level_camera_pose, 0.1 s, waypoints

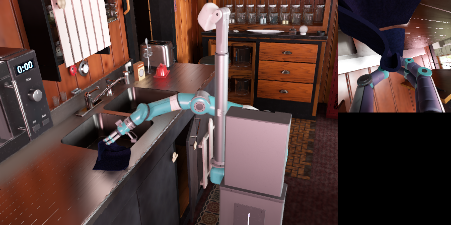R -350 812 1362, -84 52 -16, 7 -20 -98, 1, tips 0 -7 121, 10 8 123, -10 8 122. Camera 1839, -3 45 89, 100 7 0
R413703591416552484507480402001t500500500i500500500m500500500

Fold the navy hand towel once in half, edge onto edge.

R411703591415551485505480402000t500510496i500492496m500491496
